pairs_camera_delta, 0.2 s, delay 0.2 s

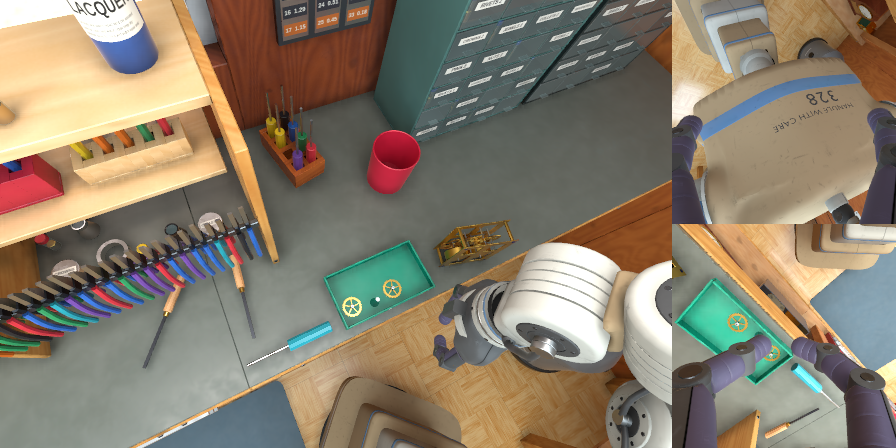R 151 150 463, -7 39 92, -34 85 -39, 15, tips 0 -18 145, 0 13 145. L 30 426 173, 41 19 89, 38 -93 2, 126, tips 0 75 146, 0 -74 147. Camera 664, 8 -39 -92

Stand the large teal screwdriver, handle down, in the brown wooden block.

R: position x=-2 y=-4 z=+0 rotation rx=-0.1 ry=-2.0 rz=-0.8 grip=+4 thumb thumb_x=+0 thumb_y=+0 thumb_z=+0 index index_x=+0 index_y=+5 index_z=+1 | L: position x=+0 y=+0 z=+0
